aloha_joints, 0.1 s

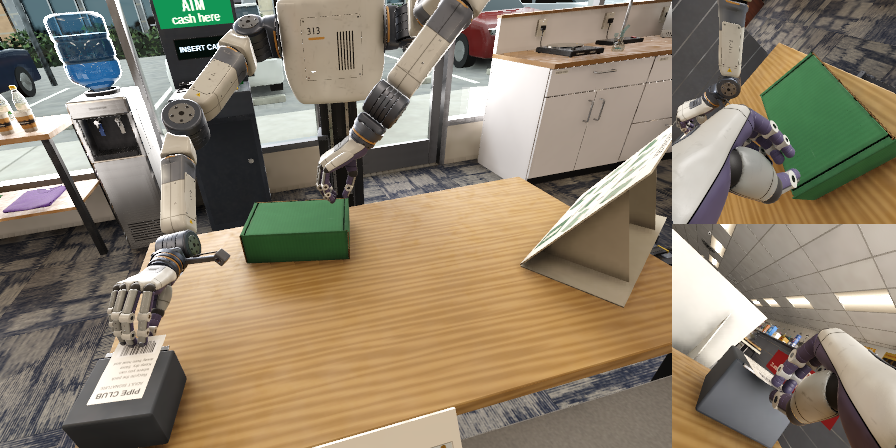R joints 60 28 -101 36 -72 -40 165, 811 -330 80, 82 -3 -57, 57 6 82, 2, tips 15 37 124, 21 53 125, 3 53 125, -13 48 122, -27 50 110. L joints 113 17 -140 101 -17 19 108, 476 1 156, 1 0 -100, 2 100 0, 13, tips 15 -33 124, 21 -61 125, 4 -61 125, -13 -62 122, -28 -63 110. Torso joints 755. Base. Camera 1212 26 528, -85 -4 -53, -1 100 -7
[1.968, 0.294, -2.447, 1.760, -0.302, 0.327, 1.877, 0.13, 0.015, -0.033, 0.124, 0.021, -0.061, 0.125, 0.004, -0.061, 0.125, -0.013, -0.062, 0.122, -0.028, -0.063, 0.110, 1.041, 0.489, -1.765, 0.628, -1.263, -0.692, 2.887, 0.02, 0.015, 0.037, 0.124, 0.021, 0.053, 0.125, 0.003, 0.053, 0.125, -0.013, 0.048, 0.122, -0.027, 0.050, 0.110, 0.755, 0.000, 0.000, 0.000]

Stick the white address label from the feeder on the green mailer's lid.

[1.965, 0.293, -2.446, 1.754, -0.302, 0.330, 1.877, 0.14, 0.015, -0.033, 0.124, 0.021, -0.061, 0.125, 0.004, -0.061, 0.126, -0.013, -0.062, 0.122, -0.028, -0.063, 0.110, 1.040, 0.486, -1.766, 0.622, -1.264, -0.687, 2.892, 0.00, 0.017, 0.052, 0.118, 0.020, 0.046, 0.122, 0.004, 0.046, 0.123, -0.012, 0.045, 0.121, -0.027, 0.049, 0.110, 0.755, 0.000, 0.000, 0.000]
